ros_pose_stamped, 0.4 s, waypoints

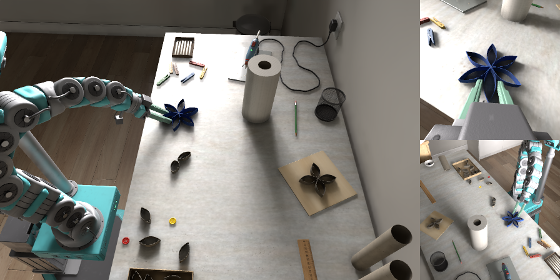R 371 329 43, 64 27 -72, 38 -92 0, 32. Camera 568 -392 895, -3 59 -81, 100 5 0
pose: {position: {x: 0.3708, y: 0.3293, z: 0.0428}, orientation: {x: -0.909, y: -0.182, z: -0.367, w: 0.074}}
gripper: {position: 0.0316}

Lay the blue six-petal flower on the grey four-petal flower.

pose: {position: {x: 0.3705, y: 0.3294, z: 0.0426}, orientation: {x: -0.909, y: -0.182, z: -0.367, w: 0.073}}
gripper: {position: 0.0256}
